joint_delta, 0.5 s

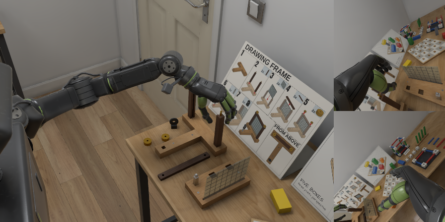R joints 9 72 9 131 -114 56 -69, 470 -267 349, 46 81 -37, 78 -57 -27, 96, tips 15 -12 123, 21 106 124, 4 106 125, -13 107 122, -28 104 102. L joints 57 43 -37 81 82 -60 -19, 621 221 235, 20 -27 -94, -74 59 -33, 41, tips 15 -18 124, 21 -74 125, 4 -75 125, -13 -74 122, -27 -73 109. Torso joints 442. Base. Camera 199 -535 1052, 24 70 -68, 94 -33 -1

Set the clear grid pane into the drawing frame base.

L489481461555469507356490t500494500i500505500m500506500r500505500l500502500
